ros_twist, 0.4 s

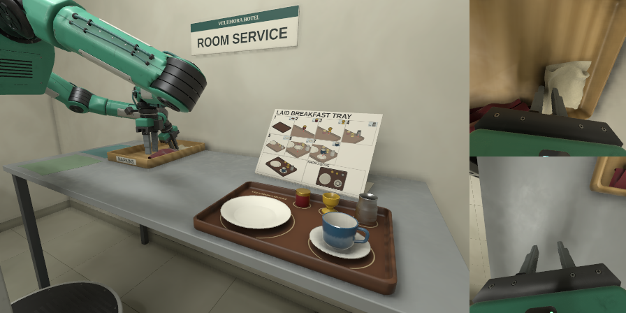R 372 -268 126, -1 0 -100, 94 34 -1, 39. L 744 -22 30, 42 0 -91, 91 -3 42, 16. Base. Camera -242 -993 335, 83 49 -25, 51 -86 0

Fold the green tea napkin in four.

right_twist: {linear: {x: 0.000, y: 0.000, z: 0.000}, angular: {x: 0.00, y: 0.00, z: 0.00}}
right_gripper: {position: 0.039}
left_twist: {linear: {x: -0.014, y: 0.005, z: 0.056}, angular: {x: -0.01, y: 0.07, z: 0.00}}
left_gripper: {position: 0.016}
cmd_vel: {linear: {x: 0.000, y: 0.000}, angular: {z: 0.000}}
